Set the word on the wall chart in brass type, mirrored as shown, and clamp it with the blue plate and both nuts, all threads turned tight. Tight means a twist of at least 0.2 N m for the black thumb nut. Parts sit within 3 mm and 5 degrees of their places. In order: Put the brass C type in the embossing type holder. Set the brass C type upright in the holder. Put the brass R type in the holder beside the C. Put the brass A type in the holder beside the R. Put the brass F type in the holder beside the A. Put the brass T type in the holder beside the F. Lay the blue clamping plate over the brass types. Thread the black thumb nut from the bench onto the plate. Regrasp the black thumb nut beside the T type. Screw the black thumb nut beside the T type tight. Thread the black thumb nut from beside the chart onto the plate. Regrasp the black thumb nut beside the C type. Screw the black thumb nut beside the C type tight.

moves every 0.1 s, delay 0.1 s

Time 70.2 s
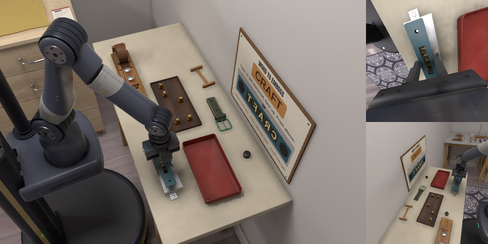C551 R482766417500600500593500537037e425645429

R500504500
R500505500500500499500
R500505500
R499505500
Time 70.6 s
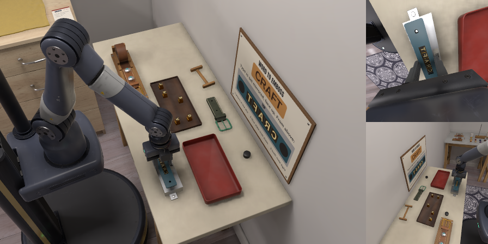C551 R482768417501600500593500537037e427646429

R500505500
R500505500
R500505500
R499504500
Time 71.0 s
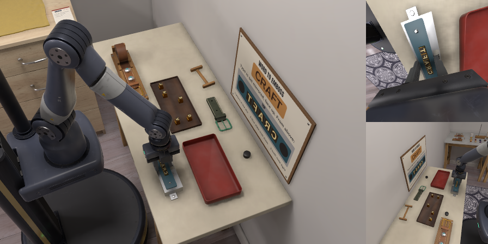C551 R482770417501600500593500537037e429646428

hold
hold
R500500500499500500500
hold
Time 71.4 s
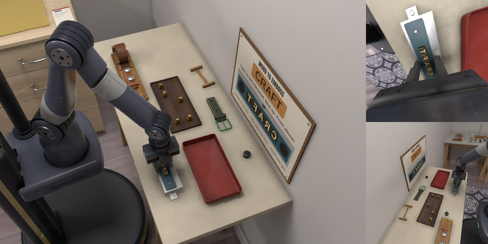C551 R481771417500600500593500537037e429647428

hold
R500500499500500500510
R500500499500500500509
hold
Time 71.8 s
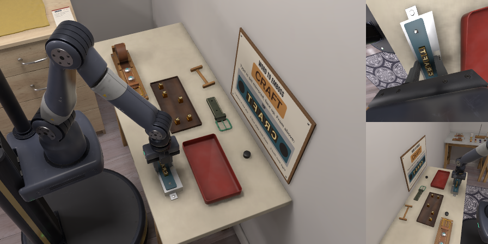C551 R482771417500600500593500537041e429647428

hold
hold
hold
R499489501
R498479505500499500496
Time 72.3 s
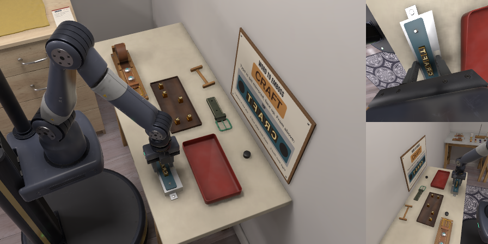C551 R482771417500600500593500537046e428646429

R494477519500492500500
R489482535500484500500
R486489545500477500500
R485495548500472500500
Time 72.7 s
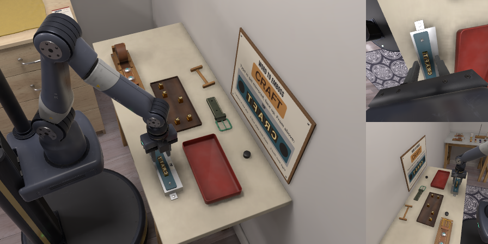C551 R478762427501600499585500552042e418642435

R486498547500469501500
R487498545501468501500
R487499543501467501500
R487501542501467500500
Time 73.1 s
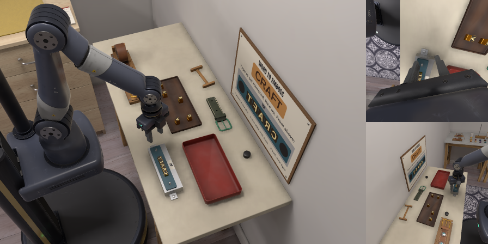C551 R473761445500600499558501581042e414641439

R487503543501467500500
R486504543501467500500
R486505545501467501500
R486506547501468501500
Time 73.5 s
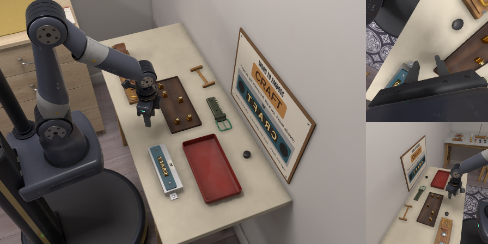C551 R467762463501600500513500599042e413641443

R486507548501471500500
R486508544501476500500
R490510534501484500500
R494511522501492500500
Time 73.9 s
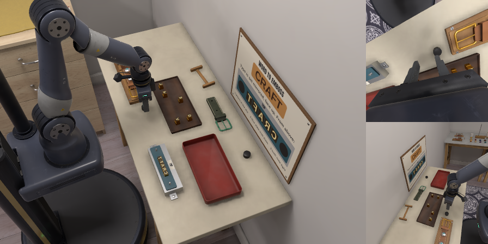C551 R461765485500600500468500595042e416643453

R497510511501497500500
R499507504
R500504500
R500503499
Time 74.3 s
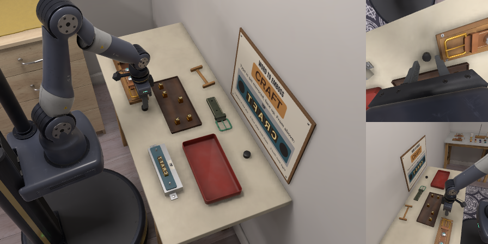C551 R460769489500600500464500593042e418644456

hold
hold
hold
R500507499500487500500
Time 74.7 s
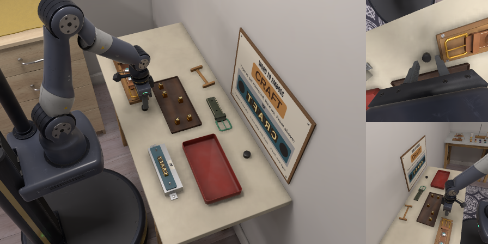C551 R460770489500600501464500593042e418644456

R501514499499477500500
R501516499499482500500
R500514499500493500500
R500510499501498500500
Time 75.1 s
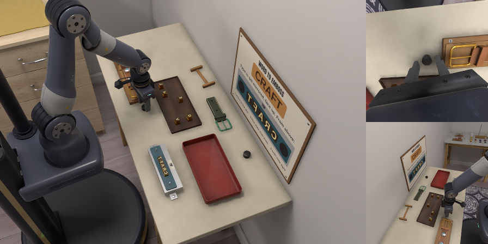C551 R460775489500600500443500582042e422646459

R500505500500500500474
R500501500500500500500
hold
hold
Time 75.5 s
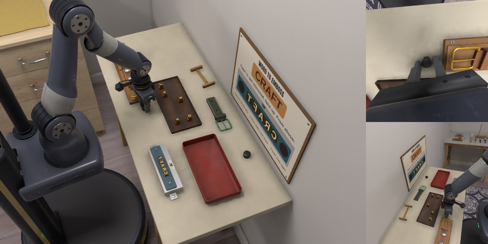C551 R460777489500600500443500582027e424647460

hold
hold
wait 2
R500489499
R500478498500498500500
